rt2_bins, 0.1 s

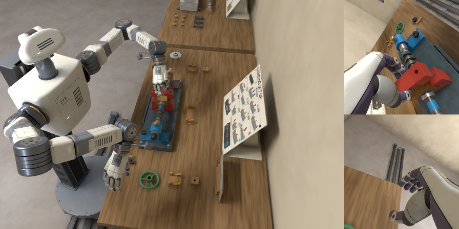R 494 -209 166, 1 0 -100, 1 -100 0, 56, tips 15 11 124, 21 83 126, 4 83 125, -12 83 122, -27 85 109. L 420 323 170, 25 7 -97, -25 97 1, 30, tips 17 -24 124, 24 -69 125, 7 -69 125, -10 -43 56, -22 -42 51. Base. Camera 886 -631 1145, -27 62 -74, 92 39 0

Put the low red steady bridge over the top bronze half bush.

0 128 128 128 128 128 128 105 128 128 128 128 128 128 128 128 128 128 128 128 128 128 128 129 128 127 128 128 130 216 128 128 128 128 128 128 128 128 128 128 128 128 128 128 128 128 128 128
